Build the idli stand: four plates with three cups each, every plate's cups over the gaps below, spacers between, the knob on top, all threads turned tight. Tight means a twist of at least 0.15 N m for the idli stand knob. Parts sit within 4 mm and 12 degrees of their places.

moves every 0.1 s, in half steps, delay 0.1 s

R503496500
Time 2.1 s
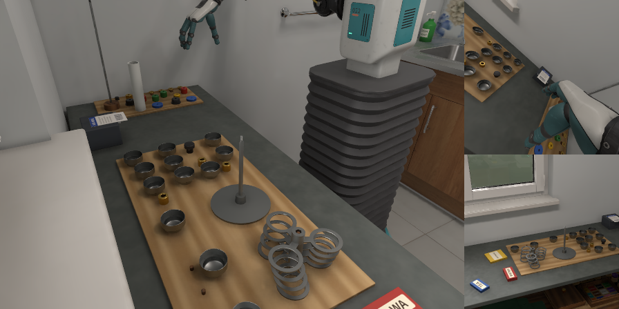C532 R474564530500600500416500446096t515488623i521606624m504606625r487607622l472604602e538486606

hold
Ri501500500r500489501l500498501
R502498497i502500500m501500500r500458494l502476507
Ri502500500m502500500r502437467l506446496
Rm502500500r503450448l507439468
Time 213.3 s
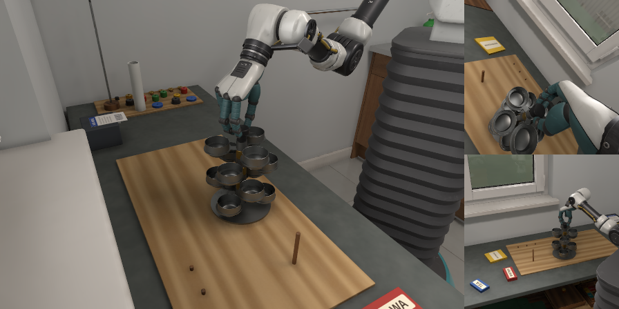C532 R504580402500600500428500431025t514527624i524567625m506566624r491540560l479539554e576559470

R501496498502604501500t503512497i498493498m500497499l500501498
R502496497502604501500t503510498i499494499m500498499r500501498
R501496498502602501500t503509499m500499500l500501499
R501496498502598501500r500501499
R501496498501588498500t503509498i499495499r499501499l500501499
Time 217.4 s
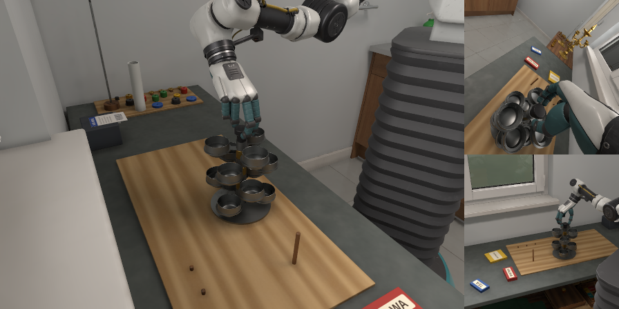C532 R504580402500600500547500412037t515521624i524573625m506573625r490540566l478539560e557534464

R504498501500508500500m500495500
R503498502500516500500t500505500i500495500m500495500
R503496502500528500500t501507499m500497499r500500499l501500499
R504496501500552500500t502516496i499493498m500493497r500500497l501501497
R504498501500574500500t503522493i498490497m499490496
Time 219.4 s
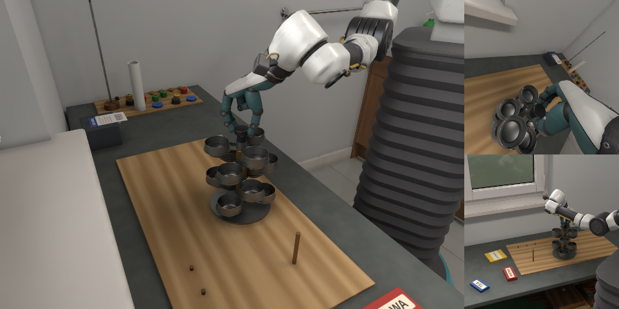C532 R504580402499600499420500561026t514526624i523567625m506566625r490543557l478541552e581541445

R502494501501526498500
hold
hold
Rt504511498i499496499m500496499
Rt503508499i499497499m500497499
R502496501500496500500t501503500i500499500m500499500
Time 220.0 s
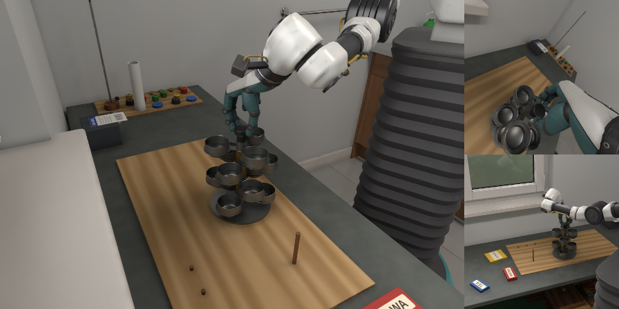C532 R504580402500600500435499576026t514526624i524567625m506566625r490543556l478542551e578531440

R502496501500492500500t500499500i500501500m500501500
R503496500501484498500t500497500i500503500m500503500
R503496500501472498500t500496500i500505500m500505500
R503496502500450500500
R505498504500430500500t501498500i500503500m500503500r500499502l500499501
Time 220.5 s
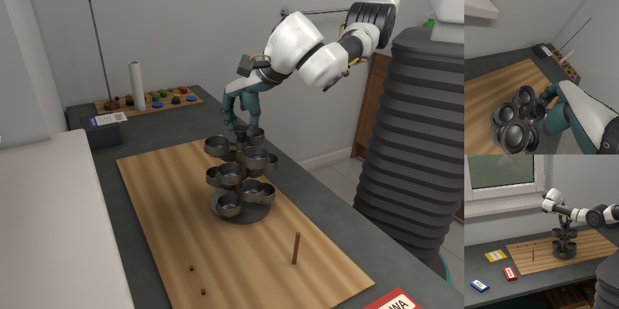C532 R504580402500600500427500568032t513522624i524570625m506570625r490543556l478542551e579536442

R505498504500418500500r500497503l501497503
R504494501500408500500m501501500r500498506l501498506
R503494500500400500500t501500500l500500504
R502496501500398500500r500500503l500500503
R502496501500398500500r500500502l500500502
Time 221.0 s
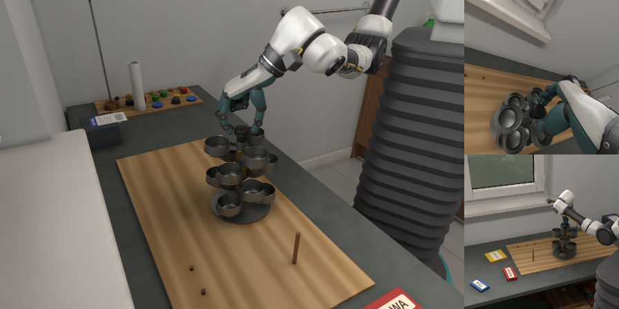C532 R504580402500600500400500498037t514521624i524573625m506573625r490540562l478540556e584555457

R503496500500396500500r500500502
R503496500500396500500r500500502l500500502
R503496500500398500500r500500502
R503494500498398499500r500500502l501500501
R502494501498396499500
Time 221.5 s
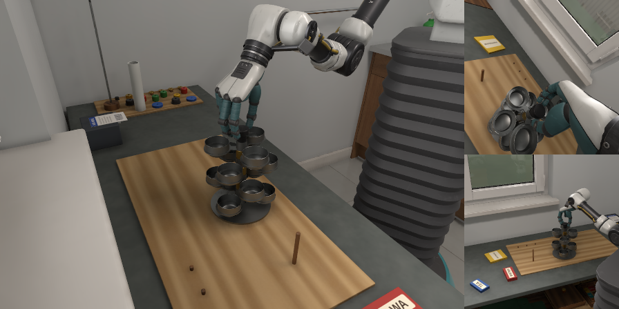C532 R504581402499600501442500418037t515521624i524573625m507573625r490540565l478540559e574558472

R502494501500400497500l501499501
R502494501500406497500
R503494500498414499500
R504494501500432500500
R506494502500452500500
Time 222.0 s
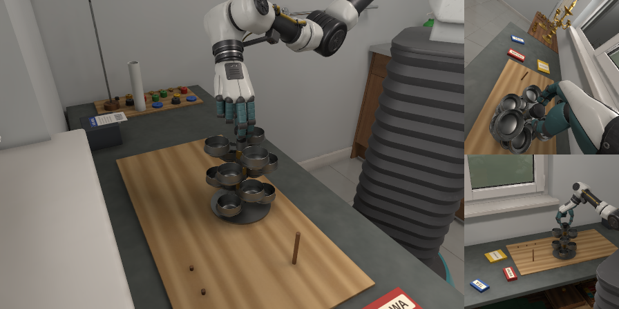C532 R504580402500600500525500403037t515521624i524573625m507573625r490540566l479539560e560543469

R506494502500474500500
hold
hold
hold
hold
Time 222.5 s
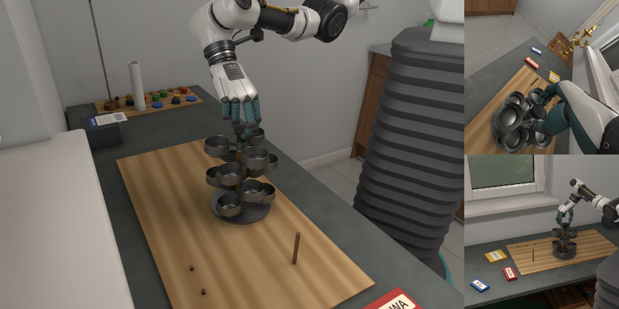C532 R504580402500600500547500412037t515521624i524573625m507573625r490540566l479539560e557534464

hold
R502498501
hold
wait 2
R504496501500502500500t500505500i500495500m500495500
R504496501500508500500
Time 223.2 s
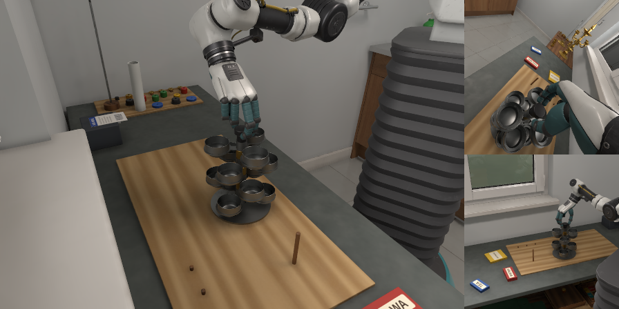C532 R504580402500600500547500411037t515521624i524573625m507573625r490540566l479539560e557534464

R504496501500518500500t500505500i500495500m500495500
R503496502499530502500t501508498i499496499m500496498r500500499l500500499
R503496502499552502500t502517496i499493498m499493497r500500497l500500497
R503496502500572500500t502520494i499491497m499491496l501500497
R504496501500588500500t502518495m500493498r500500497
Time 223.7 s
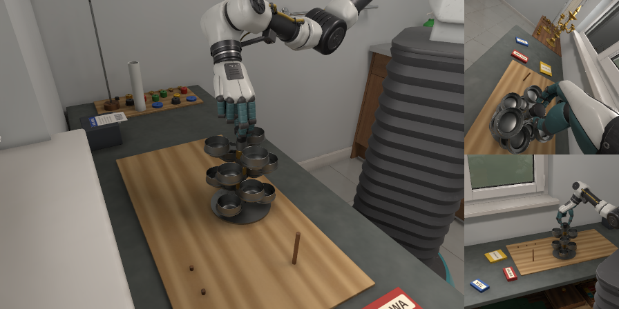C532 R504580402500600500518500402026t515527624i524568625m506567625r490540564l479539558e560543469

R506496499500598500500i498490497m500492497r500500497l501501497
R504496498500602500500t502516496i498490498m500492498
R504496498500602500500t502515496m500493498r500500497l500500498
R504496498500602500500t502514496i499492498r500501497l500500498
R503496500500604500500t502512497i499493499m500495499l500500498
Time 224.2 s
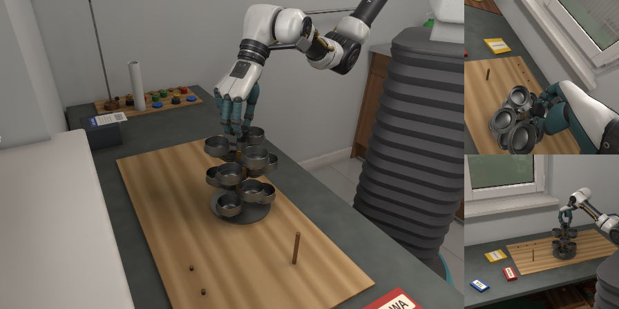C532 R504580403500600500434500424025t514527624i524568625m506567625r490540560l479540554e573558472

R503496500502604501500t502510498i499495499m500496499r500501497l500501498
R501496498502604501500t502509498m500497499
R501496498502604501500t501508498i499496499m500498499r500501498l500501499
R501496498502604501500t502507498i500497499m500499499r499502499
R501496498502598501500t502506499r499501501l500501500
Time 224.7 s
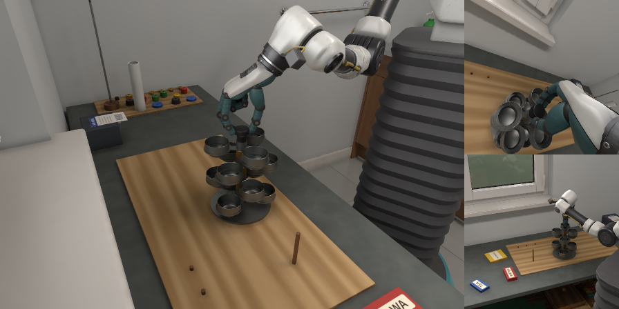C532 R504580402500600499400500509027t514525624i523567625m506566625r490541557l478541552e583555457

R503496500501590498500t503508499m500499500l500500501
R503496500501580498500t504513497i499496499m500497499
R503496500503564500500t504515497i499495499m500495499r500501499
R503494500502546501500m500496499l500501499
R502494501500524500500t504513497
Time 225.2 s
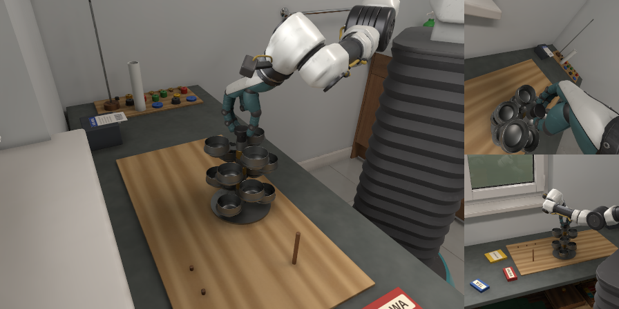C532 R504581402499600500430500571026t513526624i524567625m506567625r490543557l478541552e579537443

Rt505511498
R502496501501502498500t505509498i499496499m500497499r500500499
Rt505508498
Rt504508498i500497499m500498499
Rt503506499i500498499
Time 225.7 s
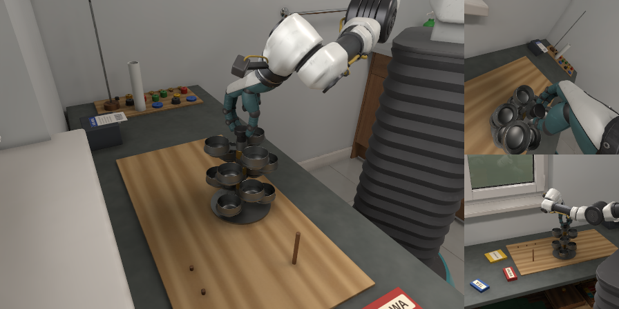C532 R504581402499600500436499576027t514525624i523567625m506567625r490543556l478542551e578531440

R502496501500496500500t501502500i500499500m500499500
R502494501500492500500t500499500i500501500m500501500
R502496501501482498500t500497500i500503500m500503500
R502496501501470498500t500496500i500505500m500505500
R503498502501450498500
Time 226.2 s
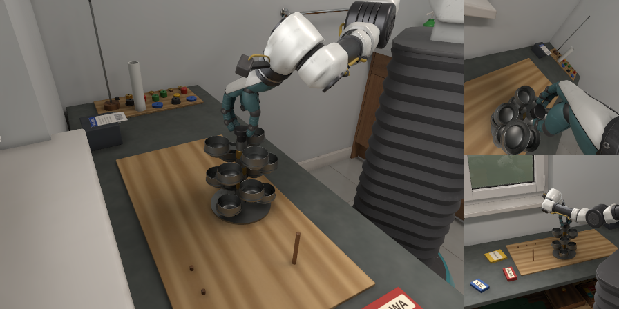C532 R504580402499600500429500570032t513523624i524569625m506569625r490543556l478542551e578534442

R504496501500432500500m500503500r500500501
R506496502500434500500t501499500r500497503l500500503
R504494501500448500500m500501500r500498506l501498505
R503496500500468500500t501500500r500499504l501497504
Rt501500500r500500503l501498503
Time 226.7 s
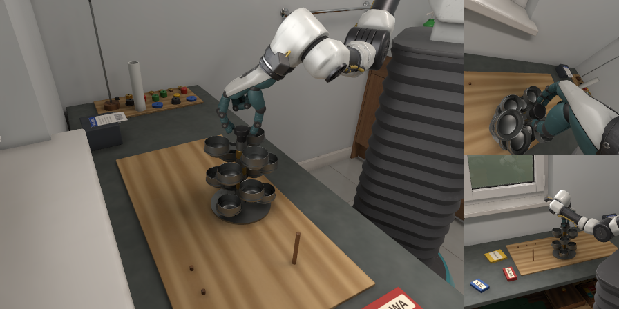C532 R504580402500600500404500527037t514520624i524572625m506573625r490540561l478541555e583550451

Rr500500502l501499503
Rr500500502
Rt500503500i500498500m500498500r500500504l500500503
R503496502500502500500t500505500i500496500m500495500
R503496502500504500500t500505500i500496500l500500501
